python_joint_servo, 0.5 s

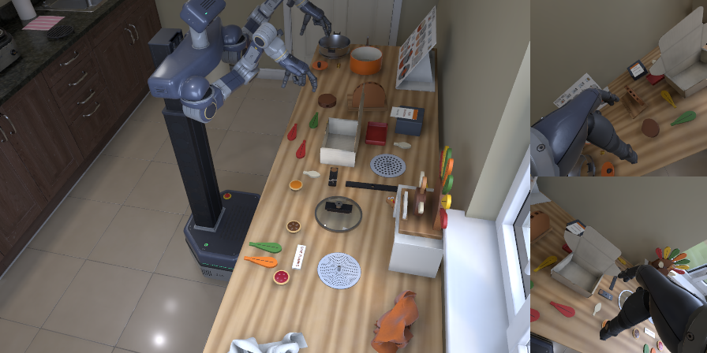R joints -69 92 37 100 -82 -109 -25, 426 -46 375, 0 0 -100, 100 0 0, 96, tips 15 -12 123, 24 105 124, 6 106 125, -10 40 66, -21 39 60. L joints 80 97 -43 98 92 -101 20, 413 375 381, 0 0 -100, -100 0 0, 96, tips 15 12 123, 24 -105 124, 6 -106 125, -10 -40 66, -22 -39 60. Torso joints 559. Base. Camera 732 -1437 1279, -24 68 -69, 96 25 -8
right.servo_j([-1.211, 1.602, 0.649, 1.754, -1.434, -1.908, -0.440])
right.gripper.move(0.096)
right.move_thumb(0.015, -0.012, 0.123)
right.move_index(0.024, 0.105, 0.124)
right.move_middle(0.006, 0.106, 0.125)
right.move_ring(-0.010, 0.040, 0.066)
right.move_little(-0.021, 0.039, 0.060)
left.servo_j([1.404, 1.696, -0.743, 1.710, 1.600, -1.763, 0.350])
left.gripper.move(0.096)
left.move_thumb(0.015, 0.012, 0.123)
left.move_index(0.024, -0.105, 0.124)
left.move_middle(0.006, -0.106, 0.125)
left.move_ring(-0.010, -0.040, 0.066)
left.move_little(-0.022, -0.039, 0.060)
torso.move(0.559)
base.move(0.000, 0.000, 0.000)

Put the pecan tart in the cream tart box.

right.servo_j([-1.126, 1.566, 0.607, 1.751, -1.372, -1.894, -0.424])
right.move_middle(0.005, 0.106, 0.125)
right.move_little(-0.021, 0.039, 0.061)
left.servo_j([1.403, 1.698, -0.742, 1.708, 1.601, -1.763, 0.350])
left.move_index(0.023, -0.106, 0.124)
left.move_little(-0.021, -0.039, 0.060)
